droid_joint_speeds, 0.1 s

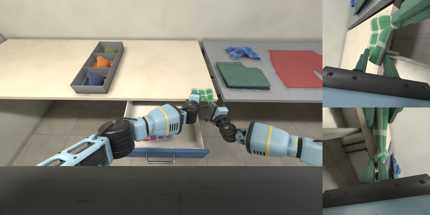R joints 70 52 -94 95 -44 -50 33, 589 -296 803, 97 6 -23, 23 0 97, 9. L joints 75 -15 -85 48 -12 -38 1, 615 -210 826, 80 -42 -43, -47 0 -88, 34. Torso joints 448. Base. Head 0 54. Camera 163 0 1352, 59 0 -81, 0 -100 0

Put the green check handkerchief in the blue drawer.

[0.00, 0.00, 0.00, 0.00, 0.00, 0.00, 0.00, 0.95, -0.03, 0.01, 0.00, 0.02, -0.04, -0.01, 0.03, 0.78, 0.000, 0.000, 0.000, 0.00, 0.00, 0.00]
